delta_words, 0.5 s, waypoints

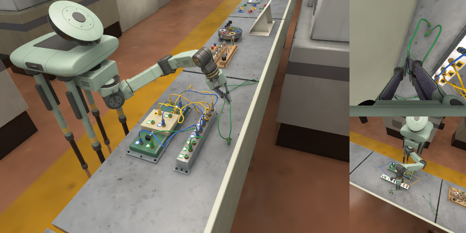R 195 681 942, 48 87 -12, -88 48 4, 4. Base. Camera 893, -6 63 77, 100 9 0

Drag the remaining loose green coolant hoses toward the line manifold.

R right 31 down 133 away 112 tipaway 6 tipleft 21 close 4 B500500500
